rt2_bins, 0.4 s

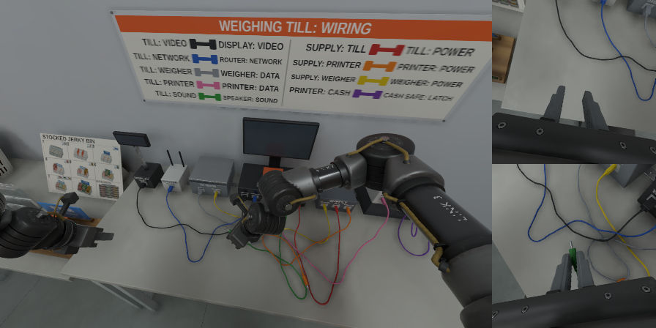R 442 39 107, 29 41 -87, 82 -58 0, 10. L 411 428 149, 42 -7 -90, -17 -99 0, 30. Base. Head 0 42. Camera 134 0 690, 74 0 -67, 0 -100 0

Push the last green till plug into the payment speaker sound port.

0 150 93 136 129 128 73 254 128 128 128 128 128 128 186 128 128 128 128 128
